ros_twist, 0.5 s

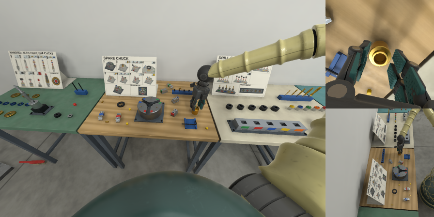R 576 -374 925, 0 -1 -100, 0 -100 1, 44. Base. Head -15 45. Camera 129 -22 1425, 68 -18 -71, -26 -97 0

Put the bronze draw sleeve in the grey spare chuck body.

twist: {linear: {x: -0.001, y: 0.001, z: -0.004}, angular: {x: 0.00, y: 0.00, z: 0.00}}
gripper: {position: 0.016}
cmd_vel: {linear: {x: 0.000, y: 0.000}, angular: {z: 0.000}}
head: {pan: 0.00, tilt: 0.00}
